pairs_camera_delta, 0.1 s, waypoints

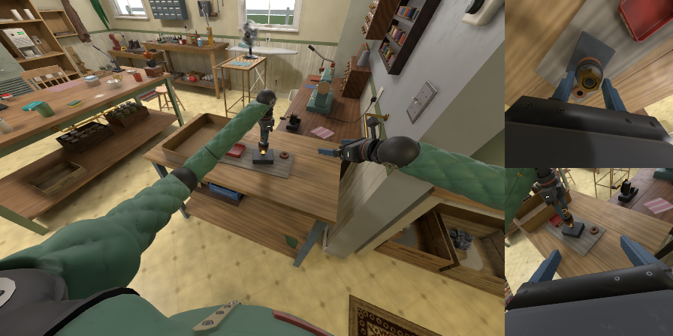R 309 -82 640, -39 -20 90, 89 -32 31, 110. L 62 -157 897, 0 70 71, -24 -69 68, 51. Base. Camera 1487, 0 -70 -71

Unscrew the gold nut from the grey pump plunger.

R: position x=+0 y=+0 z=+0 rotation rx=-0.2 ry=-0.1 rz=+0.9 | L: position x=-1 y=-1 z=+0 rotation rx=-0.1 ry=+35.5 rz=+35.6 | base forward=+0 left=+0 turn_left=+0.0
